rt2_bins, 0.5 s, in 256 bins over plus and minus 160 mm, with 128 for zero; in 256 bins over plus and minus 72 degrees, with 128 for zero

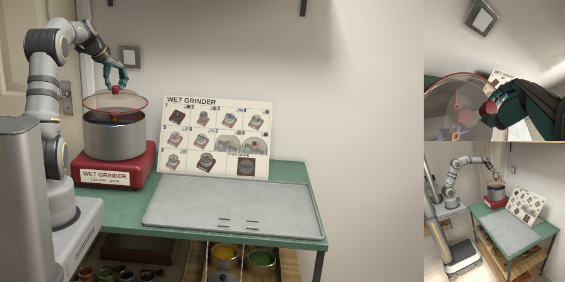R 583 -16 1138, 0 1 -100, 70 -71 0, 24, tips 13 20 104, 20 56 105, 6 57 105. Base. Camera -795 -447 1506, 93 6 -37, 8 -100 4

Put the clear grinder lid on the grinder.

0 129 130 109 128 128 129 226 128 128 128 128 128 128 128 128 128 128 128 128
